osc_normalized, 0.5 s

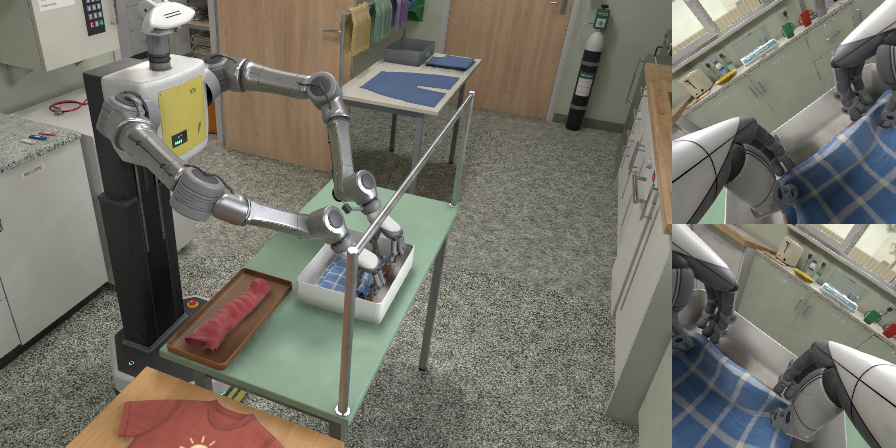R 795 -141 875, 0 9 -100, 99 10 1, 20, tips 16 33 134, 25 67 136, 7 71 136, -12 72 132. L 796 9 875, 0 -8 -100, -99 10 -1, 20, tips 16 -33 134, 26 -68 136, 7 -69 136, -11 -72 132. Base. Camera 1196 -1380 1847, -32 80 -51, 92 39 4

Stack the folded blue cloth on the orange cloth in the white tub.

[0.025, 0.003, 0.040, 0.003, -0.026, 0.000, 0.22, 0.000, 0.002, 0.000, -0.002, 0.006, 0.000, 0.000, 0.000, 0.000, 0.000, 0.014, -0.003, 0.023, 0.021, 0.041, -0.011, -0.030, 0.000, 0.22, 0.000, -0.002, 0.000, -0.008, -0.024, -0.003, -0.001, -0.008, -0.003, 0.000, -0.019, -0.004, 0.000, 0.000, 0.000]
